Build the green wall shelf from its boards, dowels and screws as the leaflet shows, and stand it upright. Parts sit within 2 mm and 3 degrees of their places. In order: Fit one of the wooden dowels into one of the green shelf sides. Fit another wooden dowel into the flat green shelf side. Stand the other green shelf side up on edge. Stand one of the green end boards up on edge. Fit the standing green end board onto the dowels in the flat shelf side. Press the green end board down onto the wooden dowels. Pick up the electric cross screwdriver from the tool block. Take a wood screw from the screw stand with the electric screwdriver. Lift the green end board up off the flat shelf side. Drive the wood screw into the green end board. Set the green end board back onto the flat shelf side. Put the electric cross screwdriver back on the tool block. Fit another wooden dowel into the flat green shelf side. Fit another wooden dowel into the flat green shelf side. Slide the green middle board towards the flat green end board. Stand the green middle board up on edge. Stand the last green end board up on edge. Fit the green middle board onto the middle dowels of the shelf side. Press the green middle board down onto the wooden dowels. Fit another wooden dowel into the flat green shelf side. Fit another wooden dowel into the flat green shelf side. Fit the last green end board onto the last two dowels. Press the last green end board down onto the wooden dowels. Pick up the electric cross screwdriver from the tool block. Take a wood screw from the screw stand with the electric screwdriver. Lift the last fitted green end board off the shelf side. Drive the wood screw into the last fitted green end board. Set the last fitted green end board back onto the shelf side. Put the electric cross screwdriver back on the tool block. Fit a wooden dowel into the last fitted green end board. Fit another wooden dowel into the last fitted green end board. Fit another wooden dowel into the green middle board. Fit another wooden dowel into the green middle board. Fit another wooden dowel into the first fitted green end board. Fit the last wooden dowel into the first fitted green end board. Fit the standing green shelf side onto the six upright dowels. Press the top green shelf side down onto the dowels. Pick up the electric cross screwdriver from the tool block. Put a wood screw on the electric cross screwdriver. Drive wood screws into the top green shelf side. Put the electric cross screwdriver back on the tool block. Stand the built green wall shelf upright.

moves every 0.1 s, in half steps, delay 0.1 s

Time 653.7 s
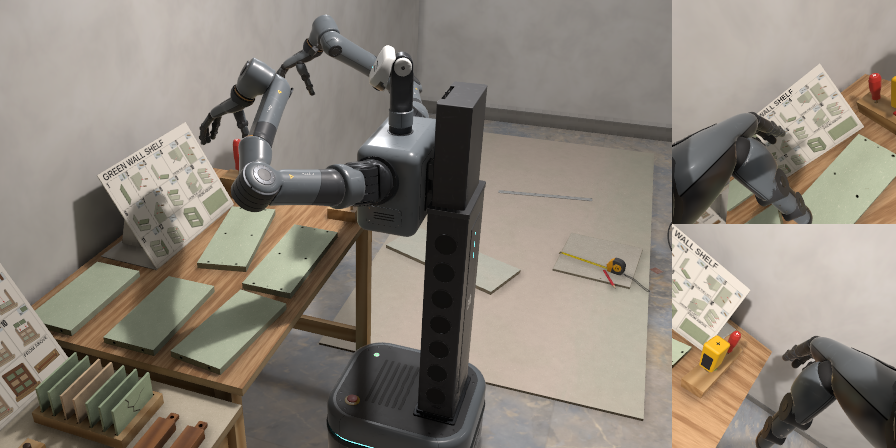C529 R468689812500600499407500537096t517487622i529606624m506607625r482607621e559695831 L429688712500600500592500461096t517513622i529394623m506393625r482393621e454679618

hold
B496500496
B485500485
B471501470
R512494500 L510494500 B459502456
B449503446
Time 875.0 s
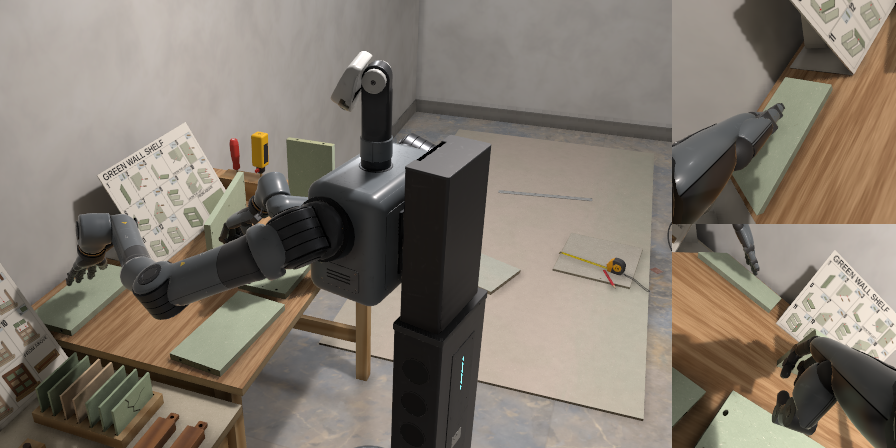C529 R435750667500600500410500543007t517529608i525563609m506544575r487540567e542727678 L353755631514598485566479427027t558397574i533360600m506347602r478356597e413699546

L507536496
L505536497i500501500
L504528499i500497496
L502524500
L502522500
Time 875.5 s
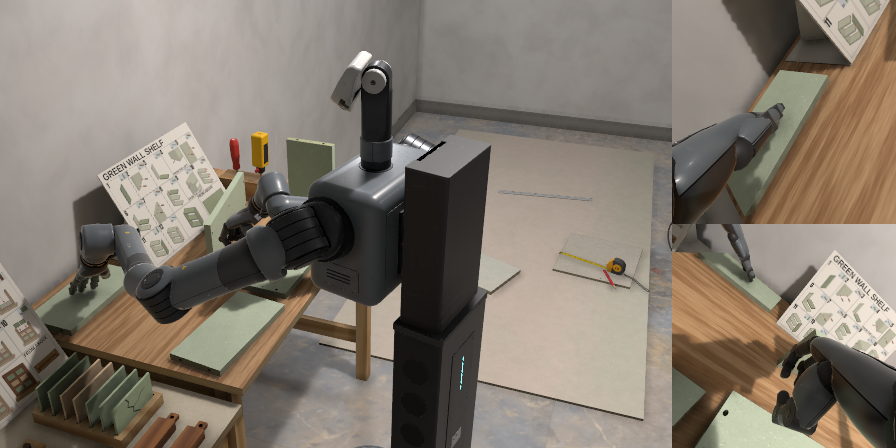C529 R435750667500600500410500543007t517529608i525563609m506544575r487540567e542727678 L354763630514598485566479427026t558397574i533362602m506347602r478356597e415702546

L501524498
L500528498
L500532498i500497496m500503503
L500536498495500495500i500497496
Li500498496m500505506
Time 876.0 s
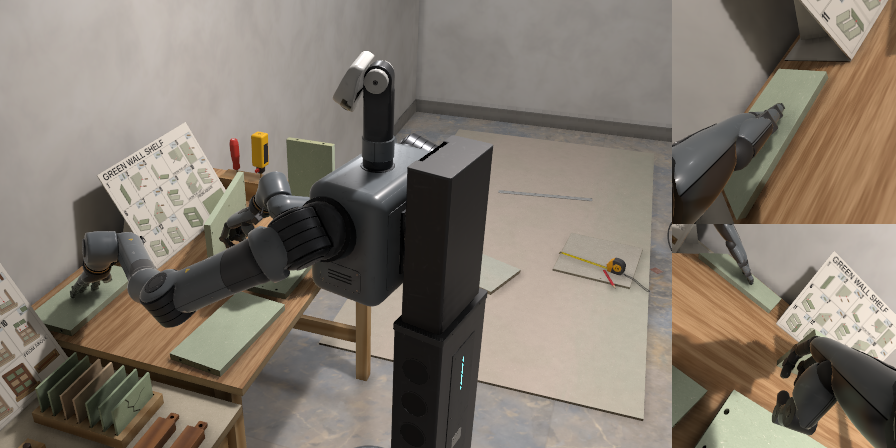C529 R436750667500600501410500543007t517529608i525563609m506544575r487540567e542727678 L354766631511599488566484427030t558397574i533359598m506343596r478356597e416704545

Li500502501m500505505
L501526498i500499497m500507508
Li500499496m500508509
R497502503 L509526496m500509510
L526524489i500501499m500509511
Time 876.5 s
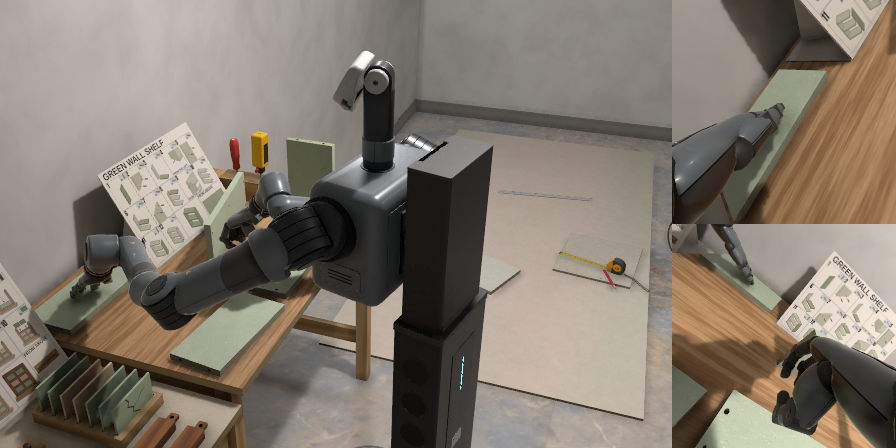C529 R436750667500600501410500543007t517529608i525563609m506544575r487540567e542727678 L354767631509599489567486427031t558397574i533356596m506343596r478355596e416705545

R496502501 L543522481i500499496m500511513
L556522478i500501500r500502502
L560520477i500501501m500513516r500503504e504502468
L562520476i500501503m500514517
L560520475i500501504m500515518r500504504
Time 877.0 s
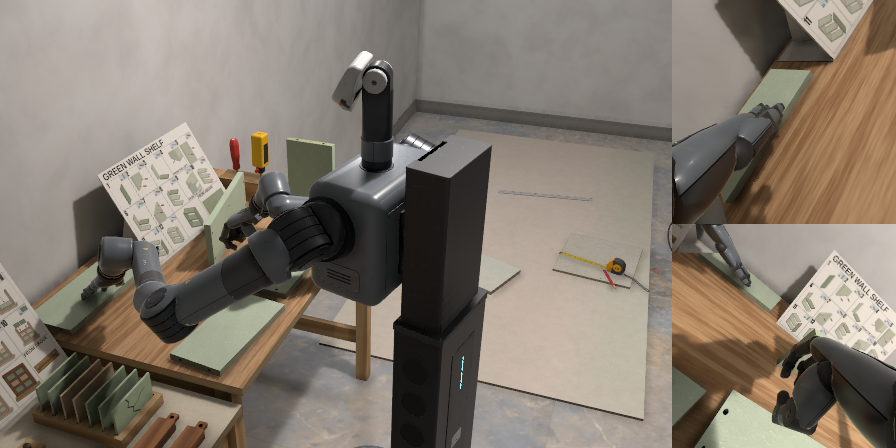C529 R436750667500600500410500543007t517529608i525563609m506544575r487540567e542727678 L365767627509599489567485427031t558397574i533357593m506341594r478354595e418707534

L560522475i500501502r500503503
L560522477i500502503m500515517
L560522477i500500501m500517519r500503504
L558522475m500517518r500502503
L553508481m500507506r500499499
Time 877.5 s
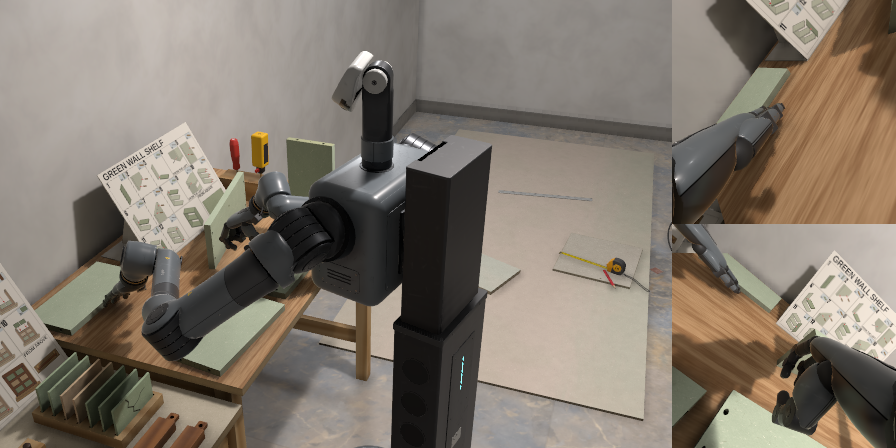C529 R436750667500600500410500543007t517529608i525563609m506544575r487540567e542727678 L379769621511599487567484427027t558397574i533357596m506350605r478357599e421709524

L559510479m500506506
L559510479
L557510480m500504504
L554510478
L555508480
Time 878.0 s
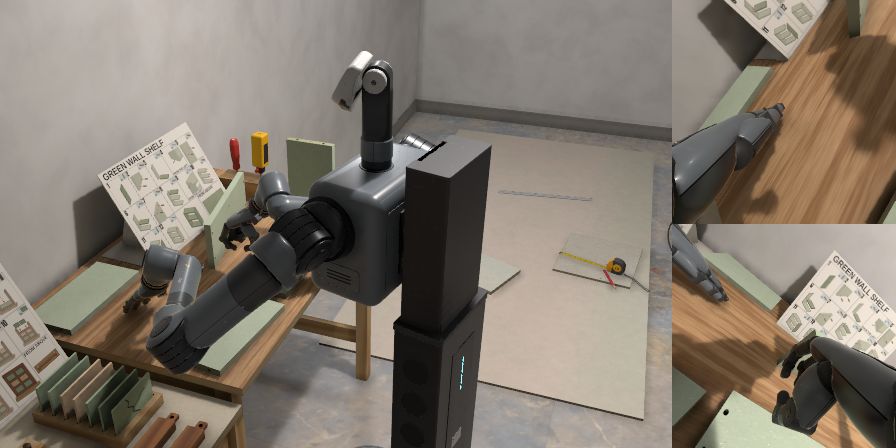C529 R436750667500600500410500543007t517529608i525563609m506544575r487540567e542727678 L393769616512598487566482427028t558397574i533357597m506347602r478356597e425710516

L551508481
L543504483m500506506e504494484
L526492489
L509482496
L500474500
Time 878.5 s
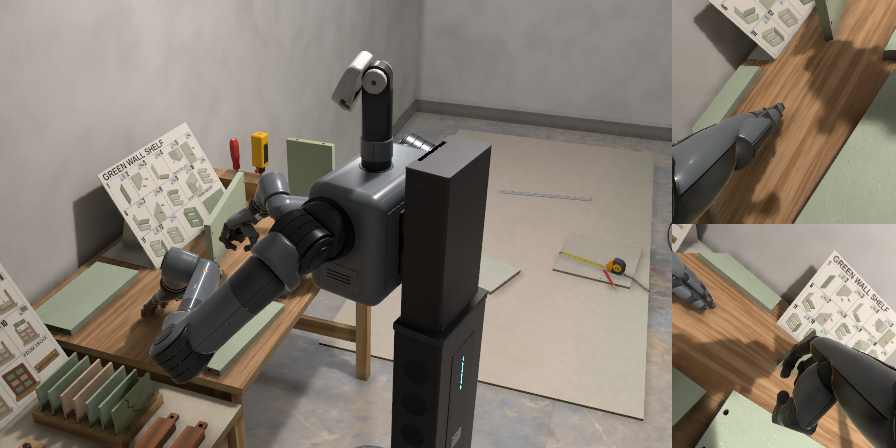C529 R436750667500600500410500543007t517529608i525563609m506544575r487540567e542727678 L403768612513598486566481428027t558397574i533357597m506351605r478356597e427709511

L500468502m500499499
R500500500 L500462500m500495495
L500466500
L500480500500500500500m500496496
L500494500
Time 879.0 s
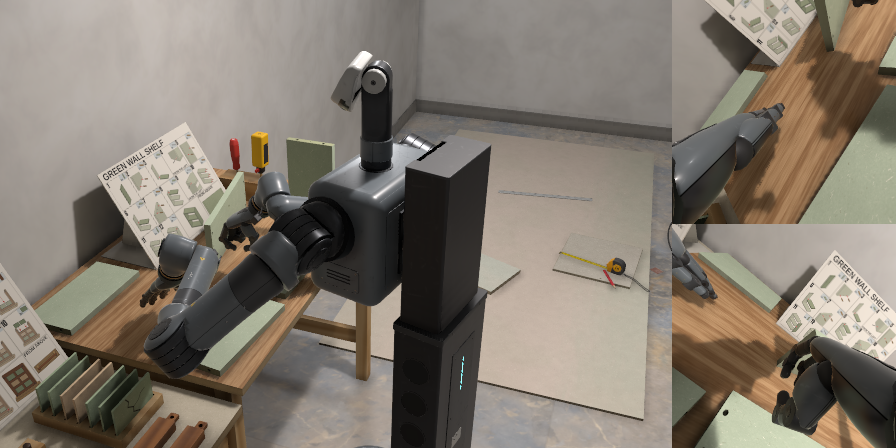C529 R435750667500600500410500543007t517529608i525563609m506544575r487540567e542727678 L403759612514598485566479428028t558397574i533357597m506348603r478356597e425706511

hold
hold
L480500509
L455502519
L431502528
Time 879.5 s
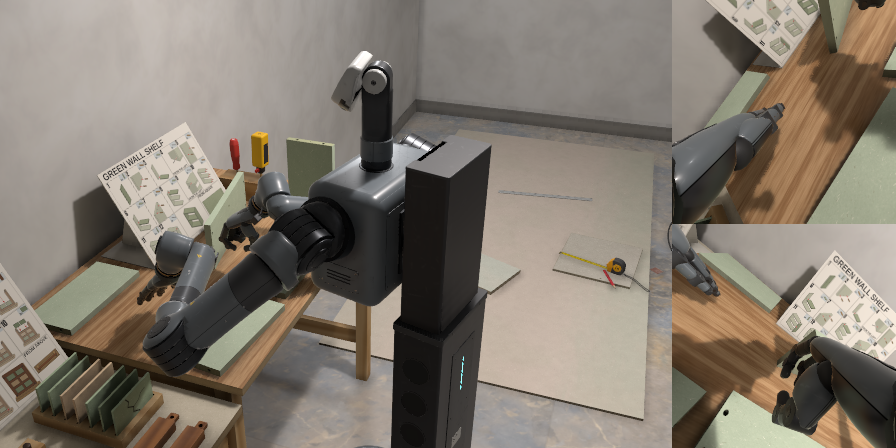C529 R435750667500600501410500543007t517529608i525563609m506544575r487540567e542727678 L398759614514598485566479428028t558397574i533357597m506347601r478356597e424706514

L416502533
L406500536
L401500539
L399500540
L399500540
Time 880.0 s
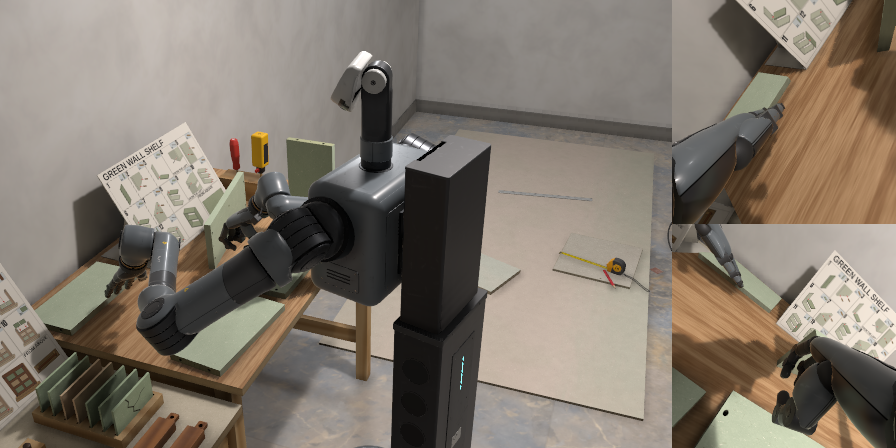C529 R435750667500600501410500543007t517529608i525563609m506544575r487540567e542727678 L373760625515598484565478427028t558397574i533357597m506347601r478356597e417705531

L401500539
L406502538
L427508529
L451514518
L475520508
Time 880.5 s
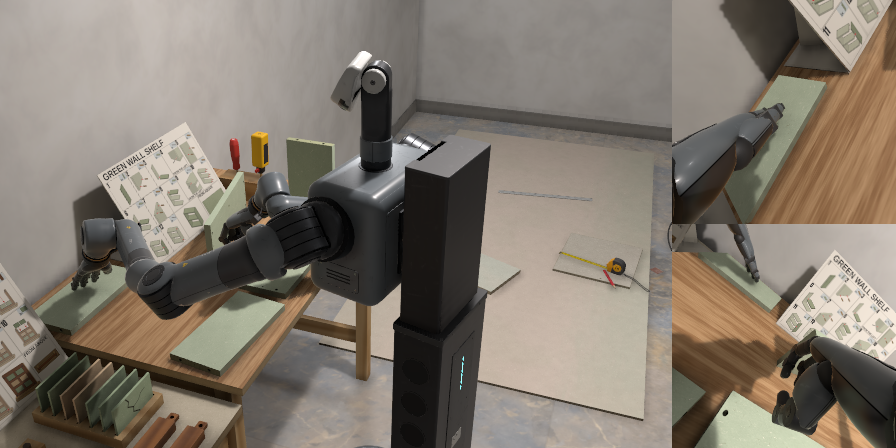C529 R435750667500600500410500543007t517529608i525563609m506544575r487540567e542727678 L352761634515598484565478427028t558397574i533357597m506347601r478356597e415701552

L492524502
L500526498
L502526500m500501501
L502530500
L500534498m500503504
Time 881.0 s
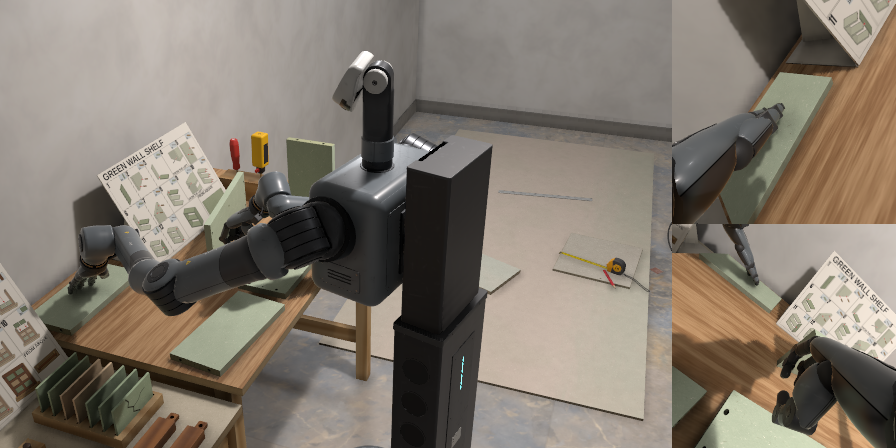C529 R436750667500600501410500543007t517529608i525563609m506544575r487540567e542727678 L351766635512598487566482427030t558397574i533357597m506343597r478356597e416703553

L500538498
L501542496
R497504503 L503540495i500501501m500507509
Lm500508510
Li500502502m500509511
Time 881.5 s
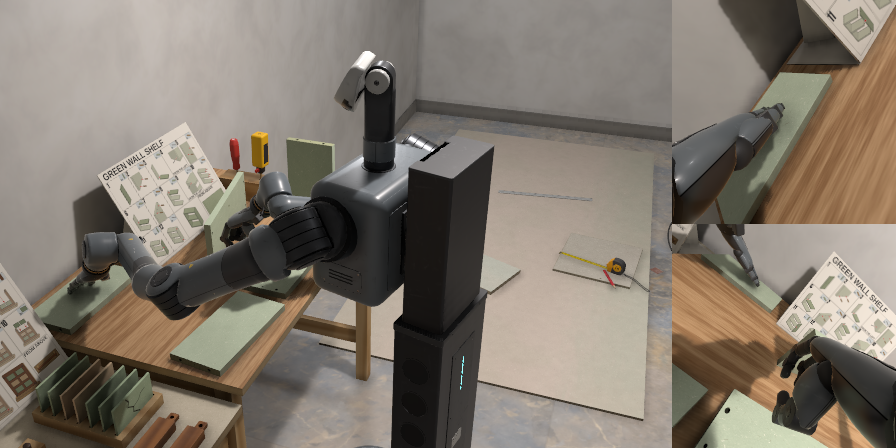C529 R436750667500600501410500543007t517529608i525563609m506544575r487540567e542727678 L351768636508599491567488427032t558397574i534355594m506341594r478354595e417705552

Lm500510512
L507532494i500503503r500502503e496488526
L521532486r500503503
L540532480m500511513
R494502501 L555530472m500512514
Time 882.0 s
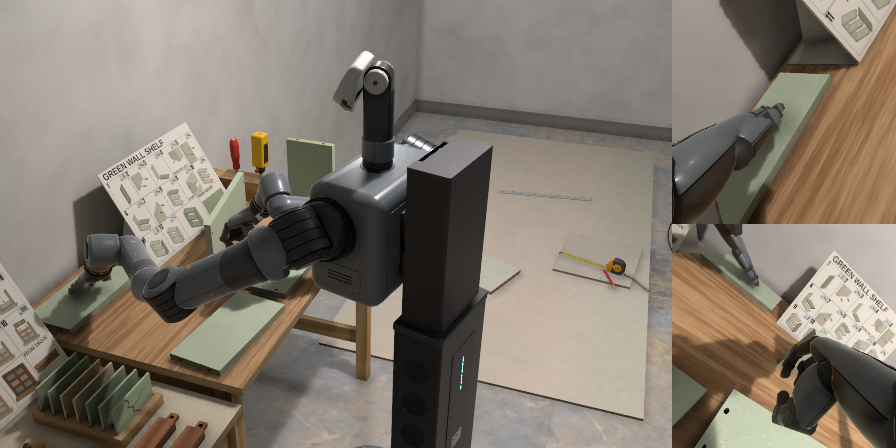C529 R436750667500600500410500543007t517529608i525563609m506544575r487540567e542727678 L353768635508599491567488427033t558397574i534355593m506341592r478354594e416705548

L562530468m500514516r501504505
L560530468m500515517
L559530471m500516518
L559532471i499504504m500517518r501505506
L561532470i499504505m500518519
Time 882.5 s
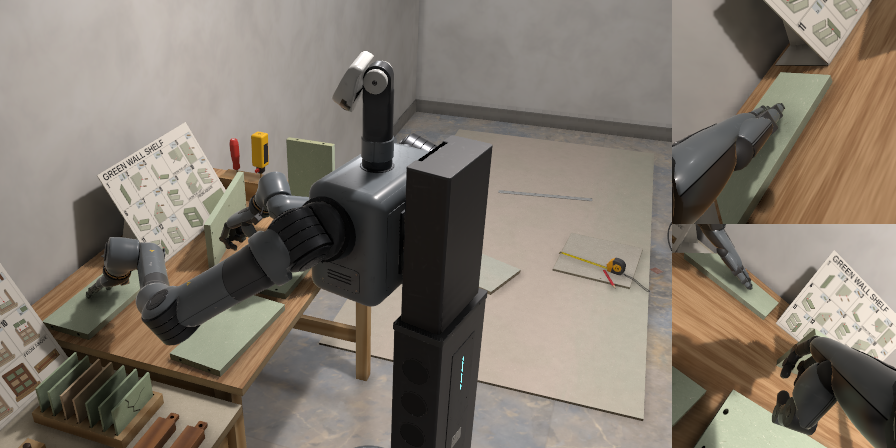C529 R436750667500600500410500543007t517529608i525563609m506544575r487540567e542727678 L367768629508599491567488427032t558397574i534356594m506341594r478354595e419708535

L560532468m500519520
L560532468m500519520r501505505
L560532469i499504505m500520520r501505505
L560534469i499504505m500520520
L562534468m500521521
